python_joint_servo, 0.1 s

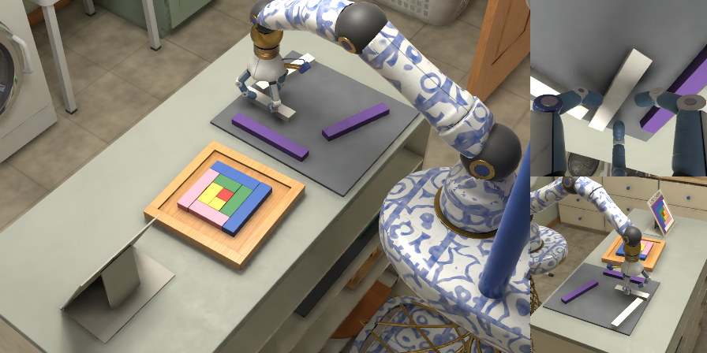R joints -10 52 -24 74 23 57 -106, 630 -36 38, 1 0 -100, 2 100 0, 47, tips 0 -32 132, 27 16 133, -27 16 133. Torso joints 533. Base. Camera -225 1037 1315, 41 -51 -75, -79 -62 -1
arm.servo_j([-0.181, 0.912, -0.420, 1.300, 0.398, 1.003, -1.853])
arm.gripper.move(0.047)
arm.move_thumb(0.000, -0.032, 0.132)
arm.move_index(0.027, 0.016, 0.133)
arm.move_middle(-0.027, 0.016, 0.133)
torso.move(0.533)
base.move(0.000, 0.000, 0.000)

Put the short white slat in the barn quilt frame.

arm.servo_j([-0.185, 0.933, -0.419, 1.297, 0.394, 0.986, -1.844])
arm.move_middle(-0.027, 0.016, 0.132)
